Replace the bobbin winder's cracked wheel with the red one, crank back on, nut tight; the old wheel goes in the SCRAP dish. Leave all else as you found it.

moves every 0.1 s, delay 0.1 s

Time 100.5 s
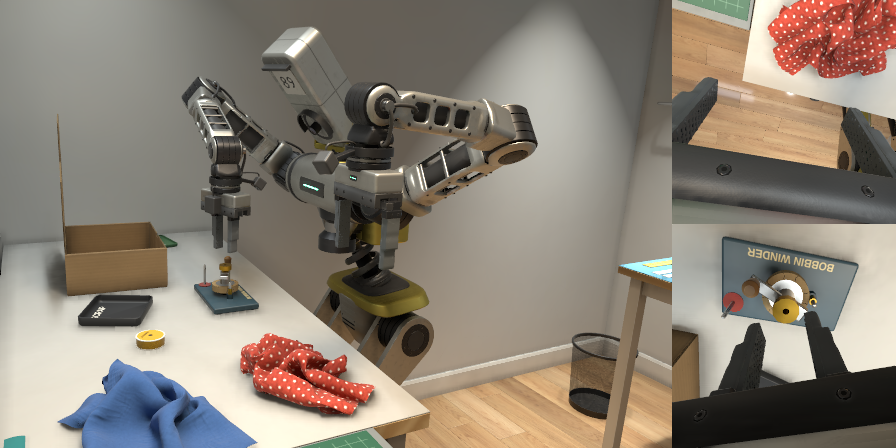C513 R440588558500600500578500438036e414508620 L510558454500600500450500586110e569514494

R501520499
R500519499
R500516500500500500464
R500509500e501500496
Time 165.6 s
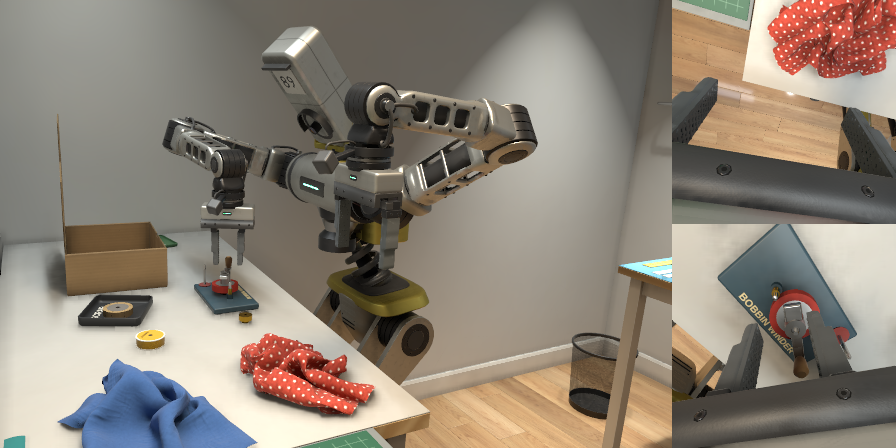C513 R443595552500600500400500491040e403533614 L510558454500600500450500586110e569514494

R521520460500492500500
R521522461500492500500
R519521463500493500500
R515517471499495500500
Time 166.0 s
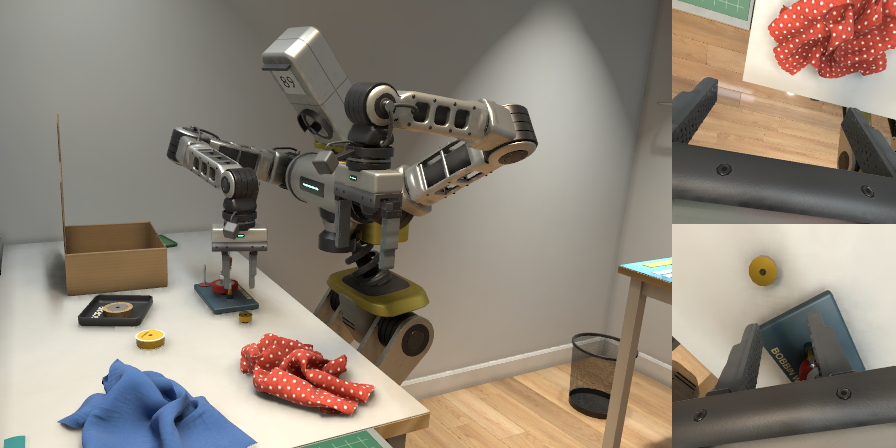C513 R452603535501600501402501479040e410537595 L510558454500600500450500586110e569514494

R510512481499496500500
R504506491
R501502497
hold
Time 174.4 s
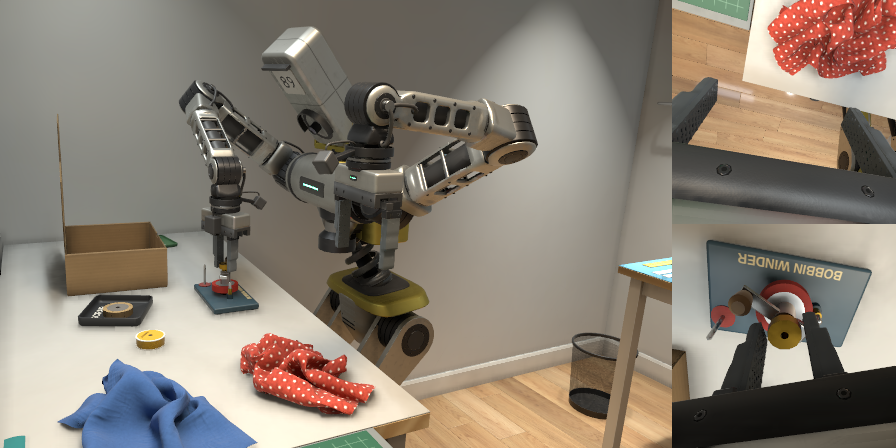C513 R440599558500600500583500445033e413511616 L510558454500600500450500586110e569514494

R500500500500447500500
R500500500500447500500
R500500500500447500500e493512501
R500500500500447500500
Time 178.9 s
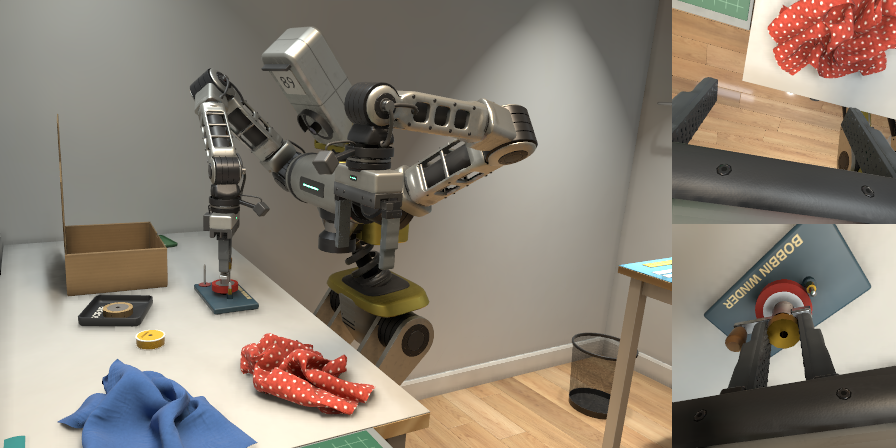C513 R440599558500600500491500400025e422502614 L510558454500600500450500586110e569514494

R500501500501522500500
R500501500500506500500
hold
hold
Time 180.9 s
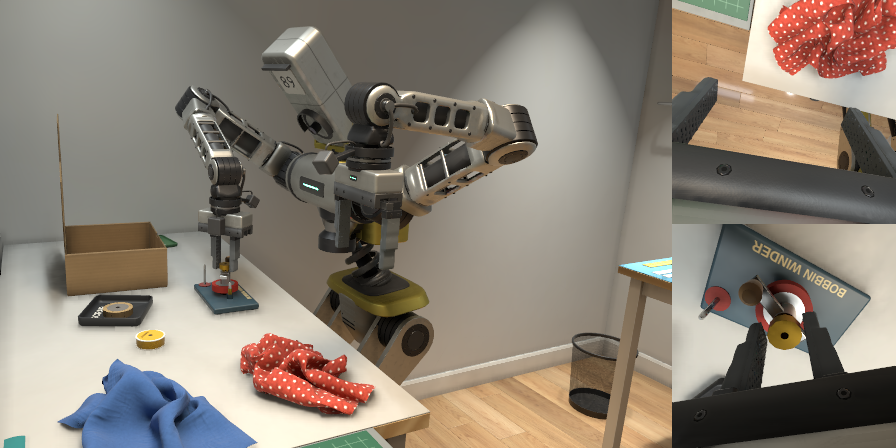C513 R440599558500600500596500472033e410515617 L510558454500600500450500586110e569514494

R501500499500447500500
R500500500500447500500
R499500500500447500500
R500500500500447500500e495511501
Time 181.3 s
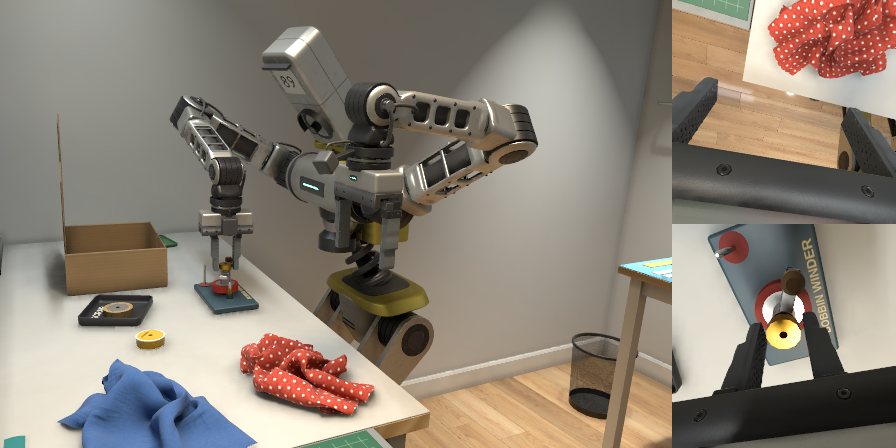C513 R440599558500600500592500539033e407520617 L510558454500600500450500586110e569514494

R500500500500447500500
R500500500500447500500
R500500500501447500500
R500500500501447500500e496509499
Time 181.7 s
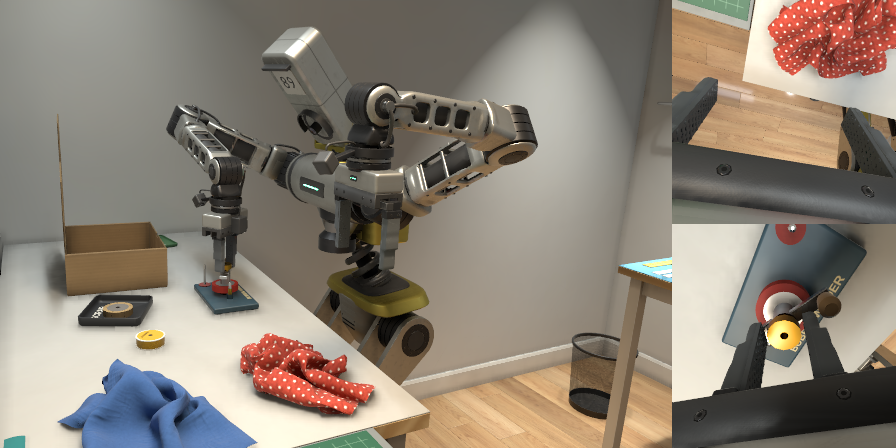C513 R440599558500600499529501596033e404526618 L510558454500600500450500586110e569514494

R500500500500447500500
R500500500500447499500
R500500500500447500500e497509500
R500500499500447500500
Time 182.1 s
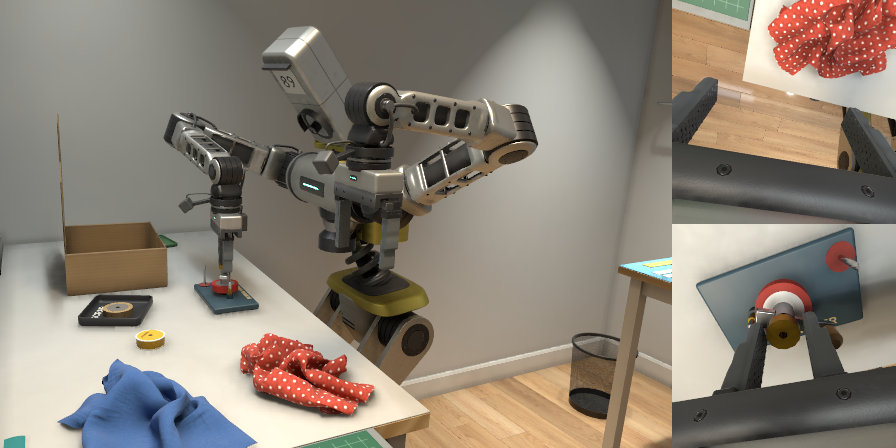C513 R440599558500600500453500588033e402530618 L510558454500600500450500586110e569514494

R501500500500458500500
R500500500500479500500
hold
hold
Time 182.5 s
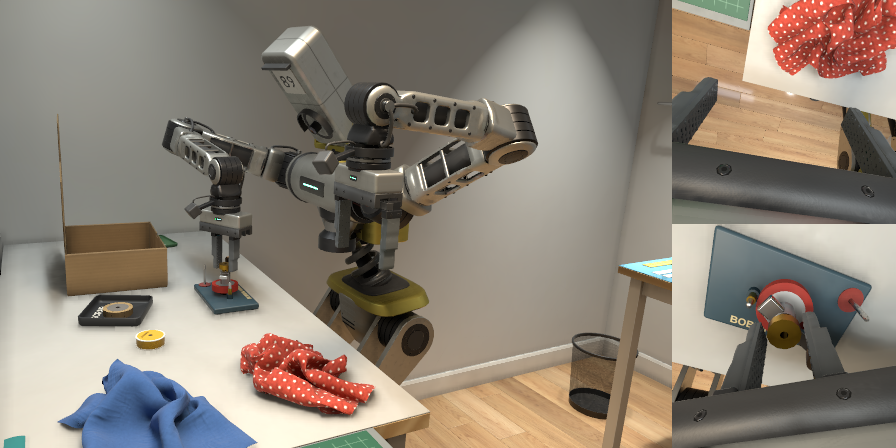C513 R440599558500600500413500549033e401533618 L510558454500600500450500586110e569514494

hold
R500500500500500500467
hold
hold
hold
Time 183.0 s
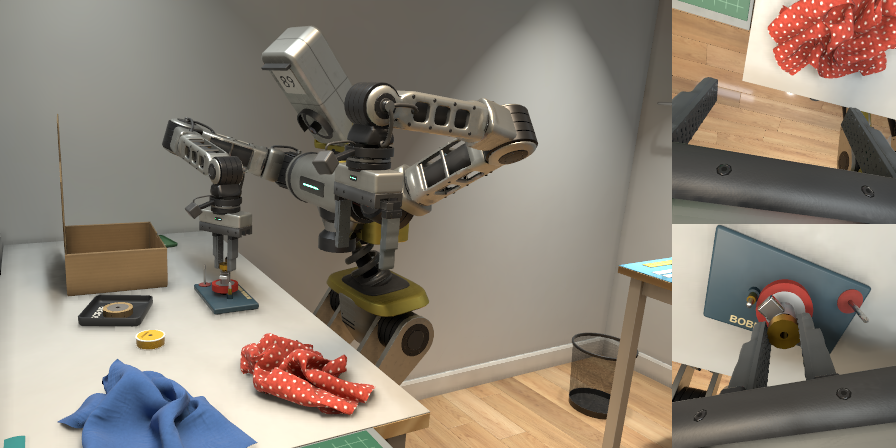C513 R440599558500600500412500548025e401533618 L510558454500600500450500586110e569514494

R500500500500513500500
R500500500500536500500e503492500
R500501500500552500500
R500501500500557500500
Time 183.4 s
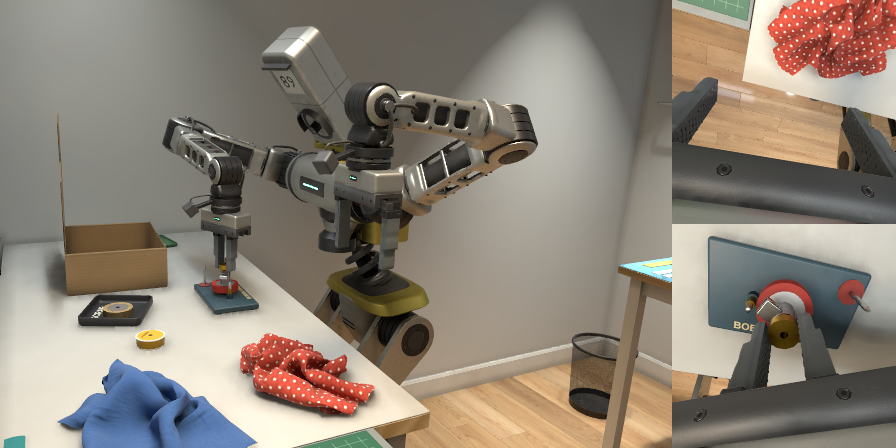C513 R440599558500600500426500567025e402532618 L510558454500600500450500586110e569514494

R500501500500558500500e504488499
R500501500500558500500
R500501500500558500500
R500502500500558500500e506488499
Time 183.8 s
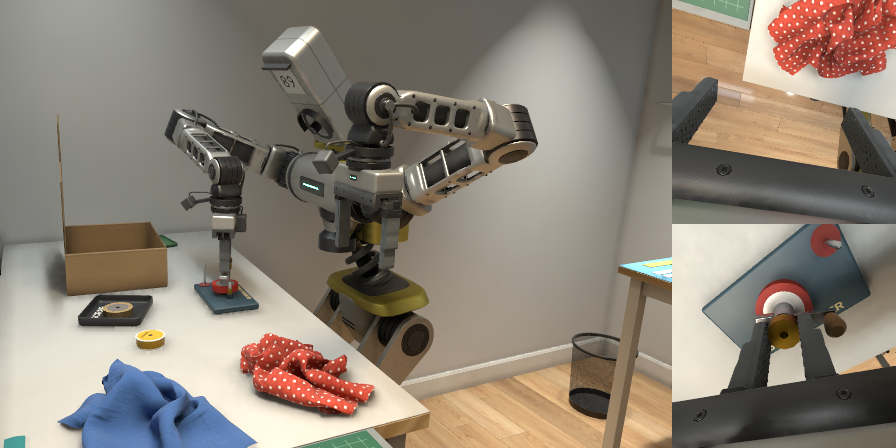C513 R440599558500600500491500600025e403527618 L510558454500600500450500586110e569513494

R500502500500558500500
R500502500500558500500
R500502500500558500500e507486498
R500502500500558500500
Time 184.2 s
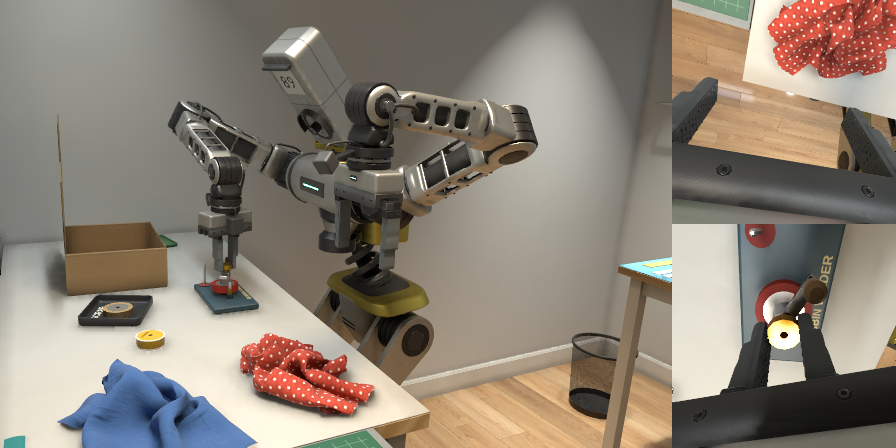C513 R440599558500600500576500565025e406522617 L510558454500600500450500586110e569514494

R500502500500558500500
R500502500500558500500
R500502500500558500500e512484497
R500502500500558500500
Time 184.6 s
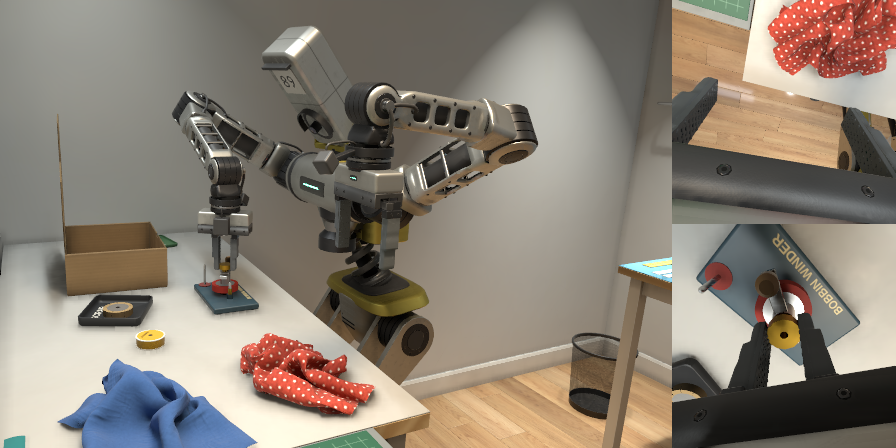C513 R440599558500600500599500485025e409516617 L510558454500600500450500586110e569514494

R500502500500558500500
R499502500500558500500
R499502500500558500500
R499502500500558500500e519481493
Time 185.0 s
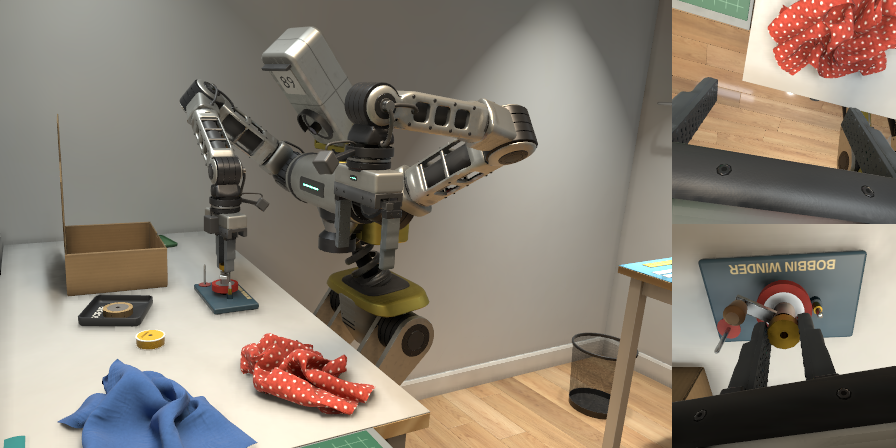C513 R440599558501600500553499415025e415509616 L510558454500600500450500586110e569514494

R499502500501558500500
R499502500501558500500
R499501500500545501500
R499501500500523501500
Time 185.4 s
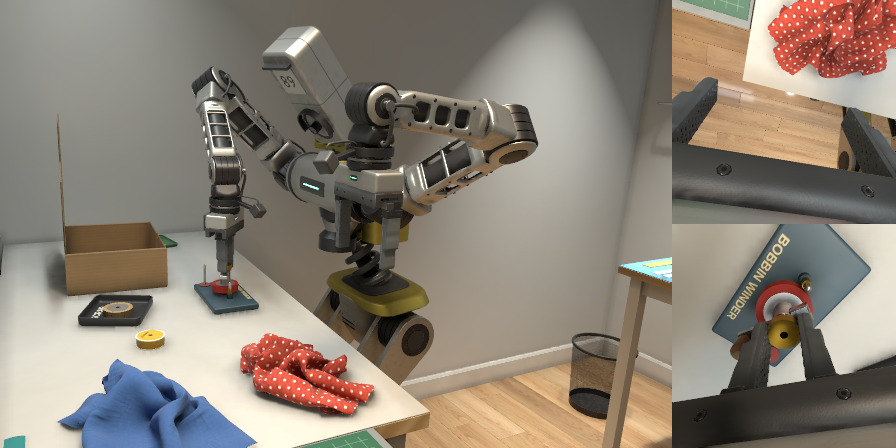C513 R440599558501600500471500404025e423501613 L510558454500600500450500586110e569514494

hold
hold
R499501500500499500510
R499501500500499500508
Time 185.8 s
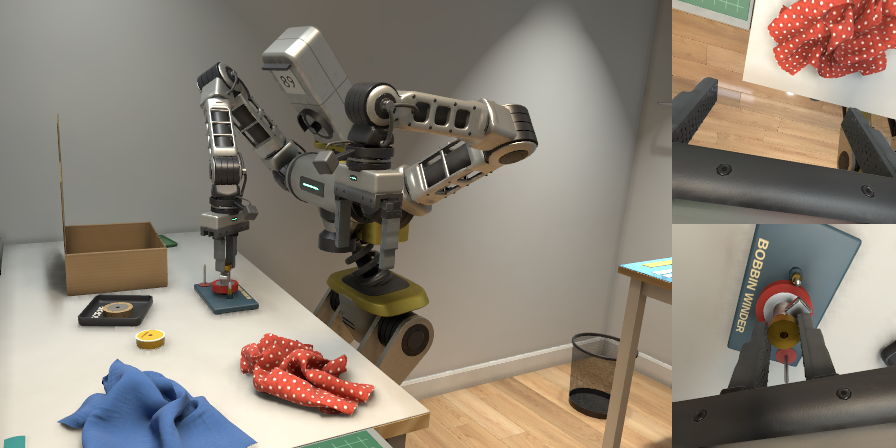C513 R440599558500600500452500412025e425499613 L510558454500600500450500586110e569514494

hold
hold
R500500500500496500500
R500500500500478500500
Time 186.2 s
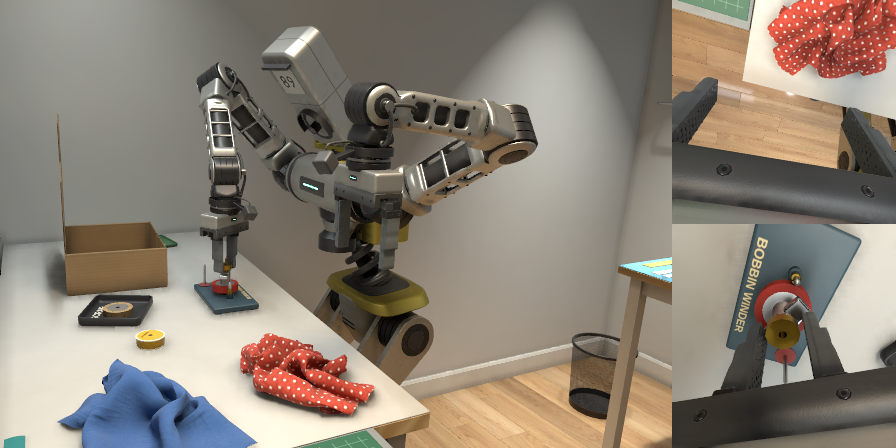C513 R440599558500600500452500412033e425500613 L510558454500600500450500586110e569514494

R500500500500459500500
R501500500500449500500
R500500500500447500500
R500500500500447500500
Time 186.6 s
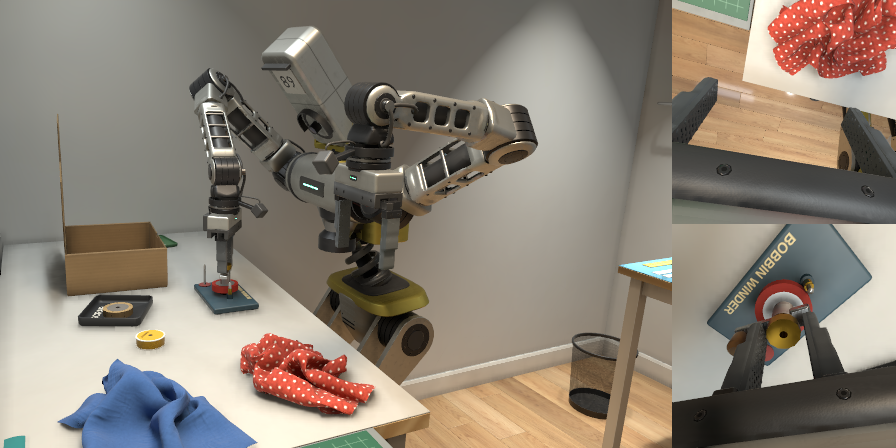C513 R440599558500600500501500400033e419504614 L510558454500600500450500586110e569514494

R500500500500447500500
R500500500500447500500
R500500500500447500500e490514502
R500501500500447500500
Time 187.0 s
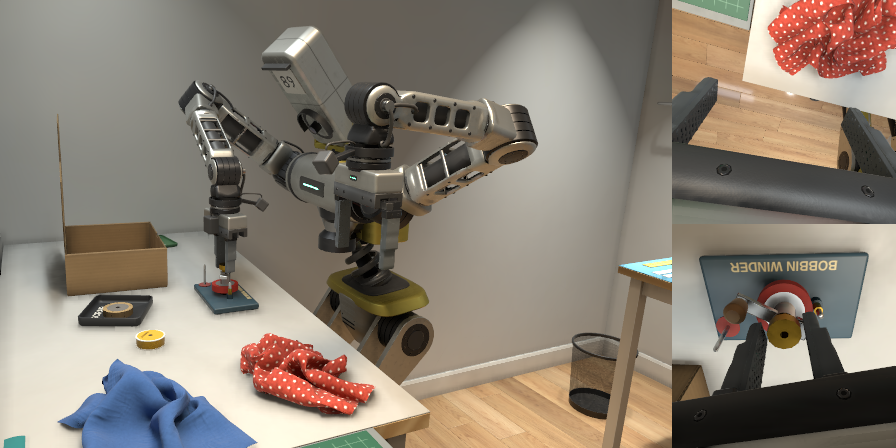C513 R440599558500600500571500430033e412512616 L510558454500600500450500586110e569514494

R500500500500447500500
R500500500500447500500
R500500500500447500500e492512502
R500500500500447500500
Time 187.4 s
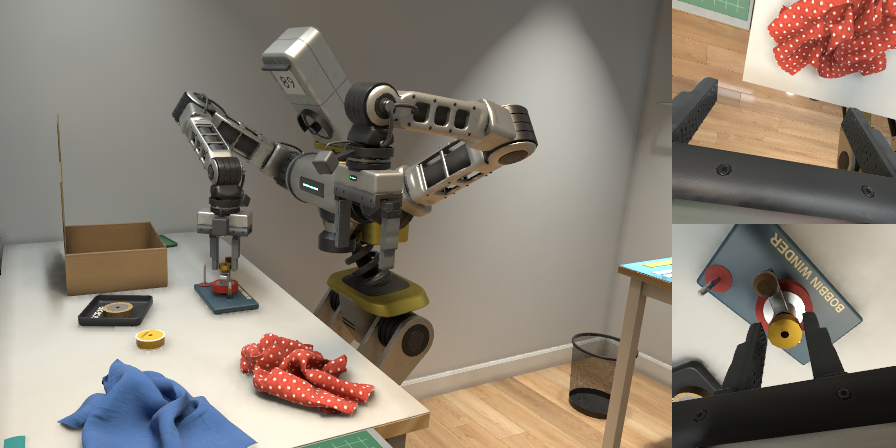C513 R440599558500600500600500501033e408518617 L510558454500600500450500586110e569514494

R500500500500447500500
R501500500500447500500
R500500500500447500500e495510501
R500500500500447500500
